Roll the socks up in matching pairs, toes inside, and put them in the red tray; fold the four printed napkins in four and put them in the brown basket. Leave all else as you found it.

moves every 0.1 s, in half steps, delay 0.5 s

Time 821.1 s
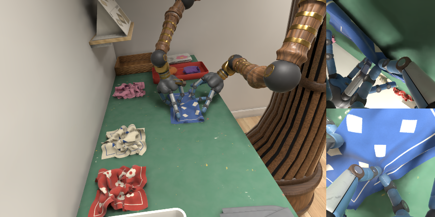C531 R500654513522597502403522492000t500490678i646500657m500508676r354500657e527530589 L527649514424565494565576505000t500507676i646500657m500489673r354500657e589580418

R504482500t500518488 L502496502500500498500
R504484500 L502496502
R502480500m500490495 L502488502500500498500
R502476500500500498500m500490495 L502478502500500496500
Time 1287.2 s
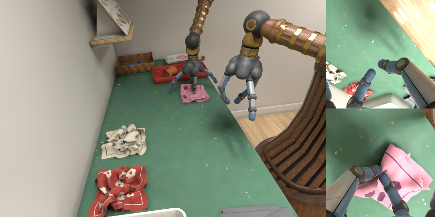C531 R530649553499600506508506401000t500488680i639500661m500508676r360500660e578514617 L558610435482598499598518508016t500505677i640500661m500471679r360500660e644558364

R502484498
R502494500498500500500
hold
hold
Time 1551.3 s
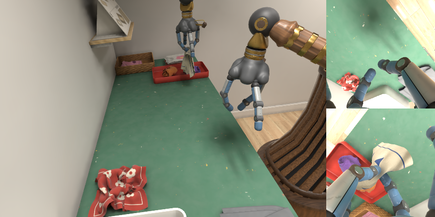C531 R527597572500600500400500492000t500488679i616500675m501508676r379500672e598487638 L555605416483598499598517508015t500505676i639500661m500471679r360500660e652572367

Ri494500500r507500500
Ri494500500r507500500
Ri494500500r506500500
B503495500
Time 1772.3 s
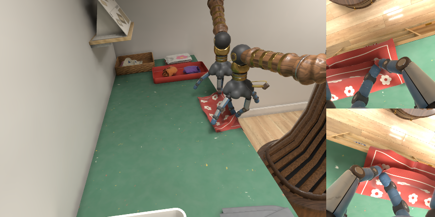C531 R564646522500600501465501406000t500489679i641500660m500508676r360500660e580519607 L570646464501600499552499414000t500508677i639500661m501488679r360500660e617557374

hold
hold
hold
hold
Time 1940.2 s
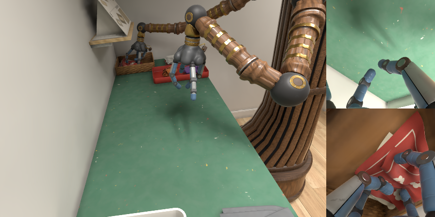C531 R429651692472596493406471482043t500522647i557500679m500584679r469500678e548581664 L513605467482598498598518509016t500506676i639500661m500470679r360500660e590586405

Rt500499502
Rt500499503
Rt500500501
Rt500501497
hold
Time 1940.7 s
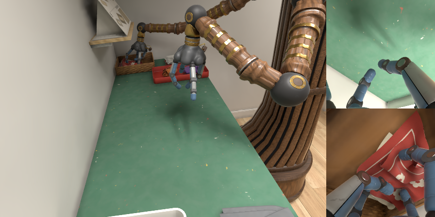C531 R429651692472596493406471482043t500522648i564500679m500584679r468500678e549581664 L513605467482598498598518509016t500506676i639500661m500470679r360500660e590586405

hold
Rt500500499
Ri516500500
hold
hold
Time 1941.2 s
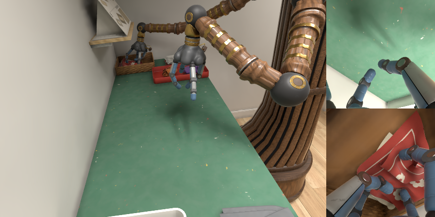C531 R429651692472596493406471482043t500522647i564500679m500584679r468500678e549581664 L513605467482598498598518509016t500506676i639500661m500470679r360500660e590586405

Rt500500501
hold
Rt500500502
Rt500499502
Rt500499503
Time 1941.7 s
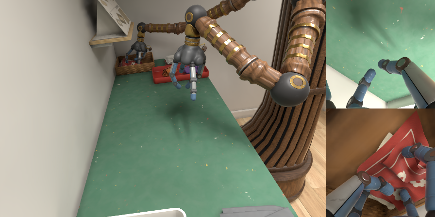C531 R429651692472596493406471482043t500522646i577500679m500584679r468500678e549581664 L513605467482598498598518509016t500506676i639500661m500470679r360500660e590586405

Rt500499501
Rt500501497
hold
Rt500501497
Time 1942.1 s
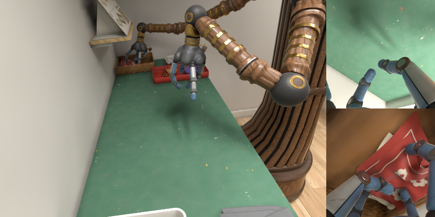C531 R429651692472596493406471482043t500522649i579500679m500584679r467500678e549581664 L513605467482598498598518509016t500506676i639500661m500470679r360500660e590586405

hold
Ri510500500
hold
Rt500500501i509500500
hold
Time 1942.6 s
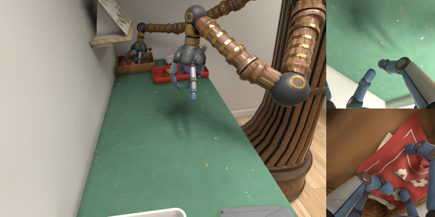C531 R429651692472596493406471482043t500522646i579500679m500584679r467500678e549581664 L513605467482598498598518509016t500506676i639500661m500470679r360500660e590586405

Rt500499502
Rt500499502
Rt500499502
Rt500499502
Rt500500501
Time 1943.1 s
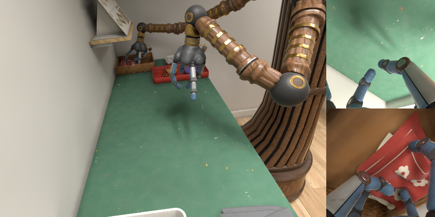C531 R429651692472596493406471482043t500522647i589500679m500584679r467500678e549581664 L513605467482598498598518509016t500506676i639500661m500470679r360500660e590586405

Rt500501497
hold
hold
Rt500500499
hold
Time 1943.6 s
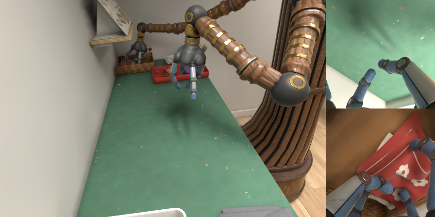C531 R429651692472596493406471482044t500521650i589500679m500584679r467500678e549581664 L513605467482598498598518509016t500506676i639500661m500470679r360500660e590586405

R502490500
R504482500t500500501
R504476500
R504476498t500500502e498488506
R504476498502500502500t500499502
R504474500t500499502
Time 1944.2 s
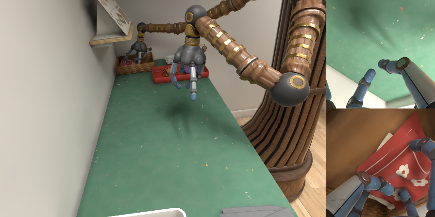C531 R429651692472596493406471482043t500522646i589500679m500584679r467500678e549581664 L513605467482598498598518509016t500506676i639500661m500470679r360500660e590586405

R500470500500502498500t500499502
R496462500500504498500t500500501
R494458498500506498500t500501497
R494458498500506496500
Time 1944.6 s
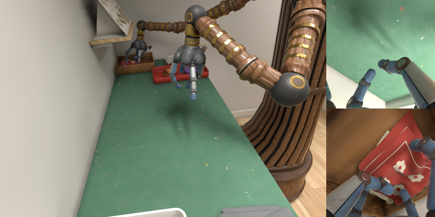C531 R429646692471596494406471481043t500522648i590500679m500584679r465500679e550581666 L513605467482598498598518509016t500506676i639500661m500470679r360500660e590586405

R494456498500504496500
R496458498500504498500t500500499
R496458500502506498500
R496458500502506498500
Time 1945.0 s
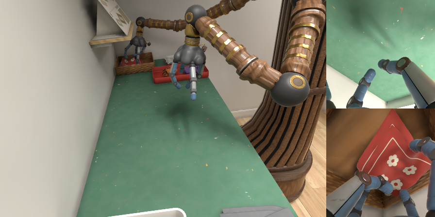C531 R428639692472596495405472484044t500521649i590500679m500584679r465500679e548578667 L513605467482598498598518509016t500506676i639500661m500470679r360500660e590586405

R496458498500506498500t500500501
R496460498500504496500
R498474498t500500502
Rt500499502
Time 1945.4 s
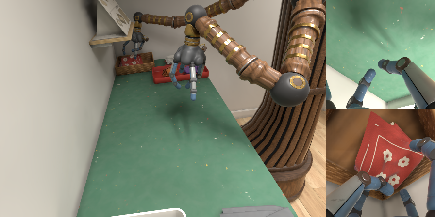C531 R426630692474597496404474488043t500522646i590500679m500584679r465500679e545572667 L513605467482598498598518509016t500506676i639500661m500470679r360500660e590586405

Rt500499502
Rt500499502
Rt500500501
Rt500501497
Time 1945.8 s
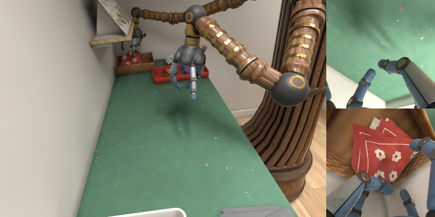C531 R425623692476597497403476491043t500522648i590500679m500584679r465500679e542566666 L513605467482598498598518509016t500506676i639500661m500470679r360500660e590586405

Rt500500498
Rt500483516
Rt500489506
Rt500489506
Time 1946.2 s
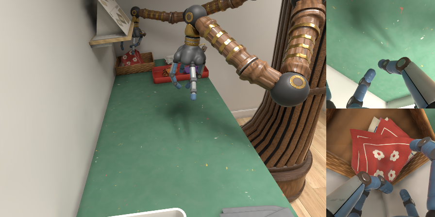C531 R425623692476597497403476490043t500522648i590500679m500584679r465500679e542566666 L513605467482598498598518509016t500506676i639500661m500470679r360500660e590586405

Rt500488505
Rt500489505
Rt500488504
Rt500488504
Rt500488503
Rt500488503
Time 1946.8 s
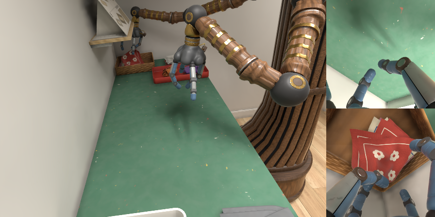C531 R425623692476597497403476490057t500508657i590500679m500584679r465500679e542566666 L513605467482598498598518509016t500506676i639500661m500470679r360500660e590586405

Rt500488503
Rt500482507
Rt500472513
Rt500471511
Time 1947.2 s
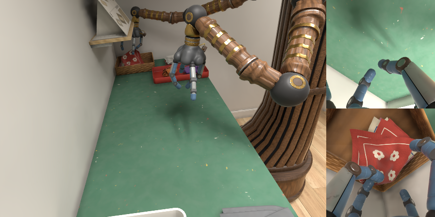C531 R425623692476597497403476490073t500492664i590500679m500584679r465500679e542566666 L513605467482598498598518509016t500506676i639500661m500470679r360500660e590586405

Rt500474506
Rt500479501
Rt500480500
Rt500485499
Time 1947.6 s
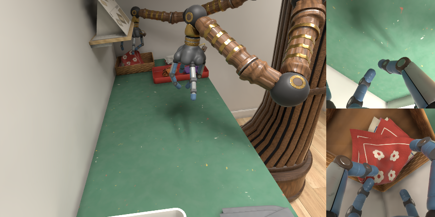C531 R425623692476597497403476490092t500473671i590500679m500584679r465500679e542566666 L513605467482598498598518509016t500506676i639500661m500470679r360500660e590586405

hold
hold
hold
hold
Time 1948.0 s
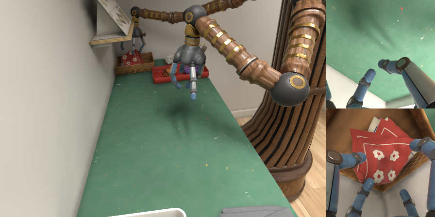C531 R425623692476597497403476490125t500440680i590500679m500584679r465500679e542566666 L513605467482598498598518509016t500506676i639500661m500470679r360500660e590586405

hold
hold
hold
hold
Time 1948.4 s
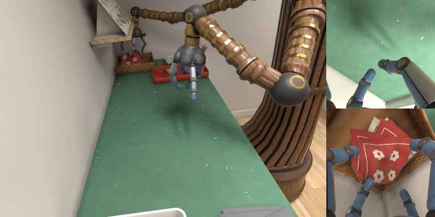C531 R425623692476597497403476490137t500428679i590500679m500584679r465500679e542566666 L513605467482598498598518509016t500506676i639500661m500470679r360500660e590586405

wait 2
R504506498
R506512498500500502500
R508516497
R508516499502498502500
R506514498
R506514498
R506516498500498502500
R508516497
R508514497500498502500
